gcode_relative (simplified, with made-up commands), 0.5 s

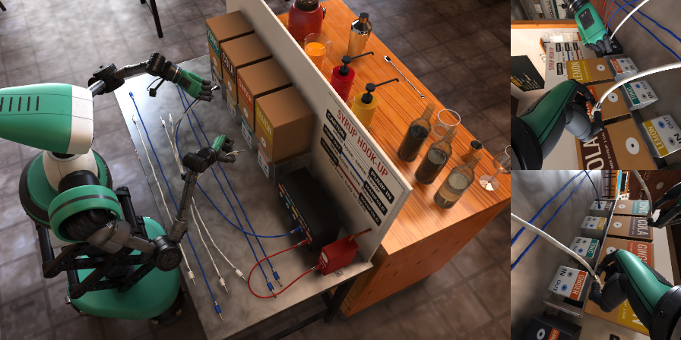R 575 -81 981, 76 -16 -63, 20 98 0, 3, tips 16 34 106, 19 58 107, 7 46 62, -10 44 56, -22 42 51. L 573 141 1086, 76 14 -63, -20 98 -2, 2, tips 19 -34 107, 18 -58 108, 6 -45 63, -11 -44 56, -22 -42 51. Base. Camera 290 -920 2192, 22 51 -83, 91 -40 0

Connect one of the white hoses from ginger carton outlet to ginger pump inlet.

T1 G91 G1 X13.0 Y16.2 Z-30.8 A1.4 B0.8 C10.3 S0.0
T2 G91 G1 X18.1 Y-66.0 Z-10.6 A-1.2 B1.3 C-10.4 S0.0
T2 M100 (thumb) 0.1 -4.0 -4.0
T2 M100 (index) 1.0 3.0 -4.0
